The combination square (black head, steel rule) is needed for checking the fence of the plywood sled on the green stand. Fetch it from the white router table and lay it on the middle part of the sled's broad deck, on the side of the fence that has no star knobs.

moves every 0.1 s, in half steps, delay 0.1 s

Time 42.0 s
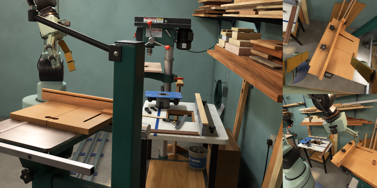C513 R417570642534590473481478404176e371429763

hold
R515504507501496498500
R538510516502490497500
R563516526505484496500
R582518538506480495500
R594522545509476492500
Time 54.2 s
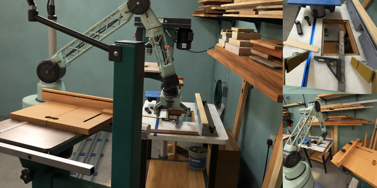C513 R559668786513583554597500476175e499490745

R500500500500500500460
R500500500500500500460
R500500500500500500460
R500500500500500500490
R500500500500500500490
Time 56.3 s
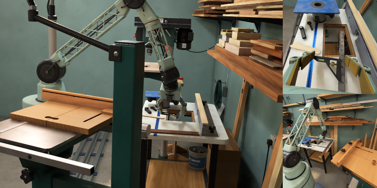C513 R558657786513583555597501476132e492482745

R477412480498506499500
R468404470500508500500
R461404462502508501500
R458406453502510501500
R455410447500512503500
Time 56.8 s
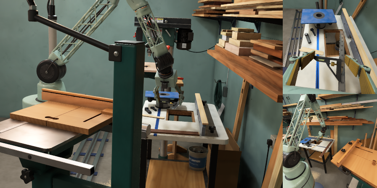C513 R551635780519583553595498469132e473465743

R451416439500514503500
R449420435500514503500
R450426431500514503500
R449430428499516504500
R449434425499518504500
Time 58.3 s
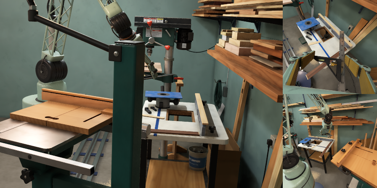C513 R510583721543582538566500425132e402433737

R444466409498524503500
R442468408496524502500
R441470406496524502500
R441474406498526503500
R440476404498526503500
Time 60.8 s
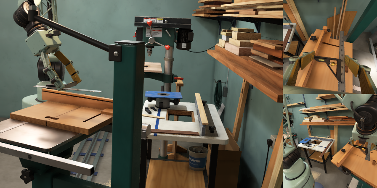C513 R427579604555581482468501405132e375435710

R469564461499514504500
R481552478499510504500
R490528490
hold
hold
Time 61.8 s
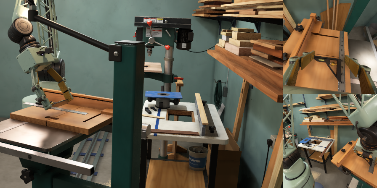C513 R420597596552583477459500409132e374441695

R499526504
R499518502
R499508502
hold
hold
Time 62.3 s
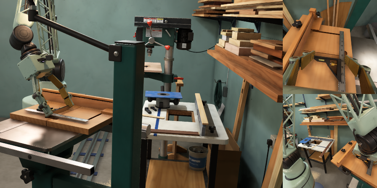C513 R420603597552583477459501409132e374442691

R500504500499500502528
hold
hold
hold
hold
hold
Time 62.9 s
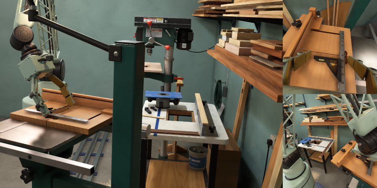C513 R420604597551583477459500409160e374443691

R500488500
R497468500
R489446504
R481430508
R475420513
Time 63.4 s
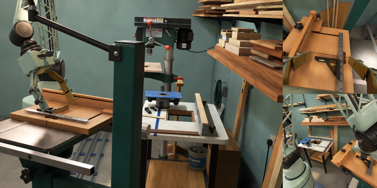C513 R419598597551583477459500409160e374440696

R468416516
R462420516
R459426517503500500500
R464440518
R470454512
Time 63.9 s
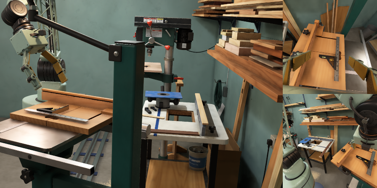C513 R411576601551583476459499409160e370434714

R481470508
hold
hold
hold
hold
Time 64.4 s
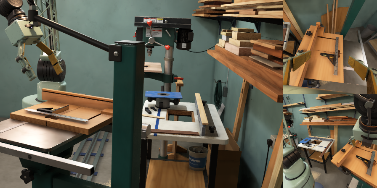C513 R406570603551583477459500409160e369433720

hold
hold
hold
hold
hold
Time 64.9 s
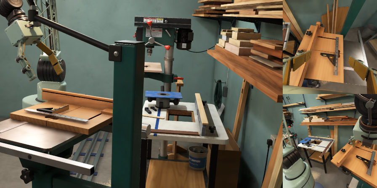C513 R406570603551583477459500409160e369433720

hold
hold
hold
hold
hold
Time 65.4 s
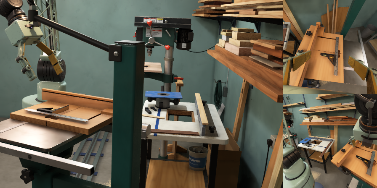C513 R406570603551583477459500409160e369433720

done
